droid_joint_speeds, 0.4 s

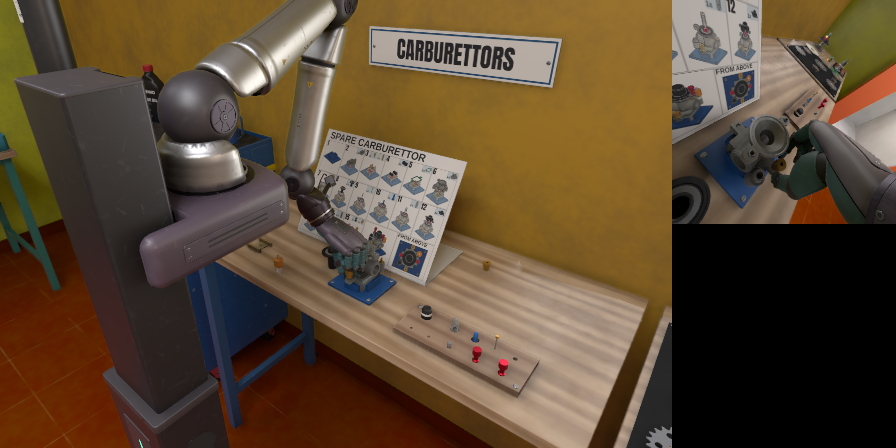R joints -4 68 7 126 69 -47 18, 342 -54 66, 0 0 -100, 26 -97 0, 12, tips 14 27 125, 18 62 126, 7 45 70, -10 42 62, -21 41 55. Torso joints 913. Base. Camera -316 -592 657, 66 58 -48, 65 -76 -2

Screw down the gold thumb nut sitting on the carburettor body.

[0.00, 0.00, 0.00, 0.00, 0.00, 0.00, 0.00, 1.00, -0.006, 0.029, -0.002, 0.009, -0.027, -0.003, 0.000, 0.000, 0.000, 0.000, 0.000, 0.000, 0.000, 0.000, 0.000, 0.000, 0.000, 0.000, 0.000]
